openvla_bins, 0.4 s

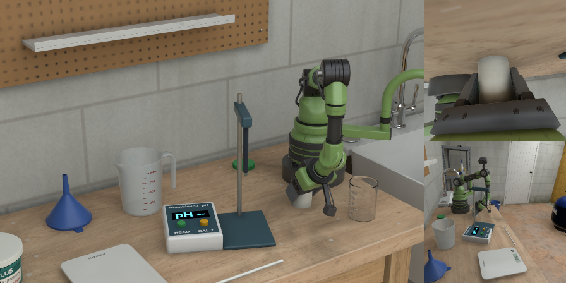R 232 129 1839, -32 50 80, -85 21 -48, 55. Camera 849, -1 -93 -38

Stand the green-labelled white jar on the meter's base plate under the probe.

125 116 119 126 123 127 144
